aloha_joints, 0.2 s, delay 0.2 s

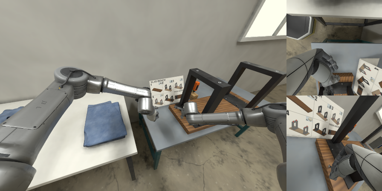R joints 61 64 -95 103 30 -60 115, 669 -356 781, 2 5 -100, 84 -54 -1, 0, tips 19 44 123, 19 58 124, 7 49 68, -11 46 60. L joints 91 27 -97 91 -118 43 64, 634 -119 901, 75 -58 -32, 29 -14 95, 18, tips 16 -33 134, 26 -68 135, 7 -68 135, -11 -44 72. Torso joints 708. Base. Head -2 37. Camera 143 -5 1420, 79 -3 -61, -4 -100 0
[1.593, 0.470, -1.687, 1.590, -2.052, 0.745, 1.112, 0.18, 0.016, -0.033, 0.134, 0.026, -0.068, 0.135, 0.007, -0.068, 0.135, -0.011, -0.044, 0.072, 1.068, 1.114, -1.665, 1.793, 0.517, -1.051, 2.010, 0.00, 0.019, 0.044, 0.123, 0.019, 0.058, 0.124, 0.007, 0.049, 0.068, -0.011, 0.046, 0.060, 0.708, 0.000, 0.000, 0.000, -0.036, 0.652]

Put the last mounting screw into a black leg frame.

[1.449, 0.395, -1.683, 1.490, -2.300, 0.558, 1.077, 0.18, 0.016, -0.034, 0.134, 0.026, -0.068, 0.135, 0.007, -0.068, 0.135, -0.011, -0.044, 0.072, 1.045, 1.133, -1.675, 1.784, 0.428, -0.823, 1.837, 0.00, 0.020, 0.050, 0.119, 0.021, 0.052, 0.121, 0.007, 0.048, 0.069, -0.011, 0.046, 0.060, 0.711, 0.000, 0.000, 0.000, -0.036, 0.652]
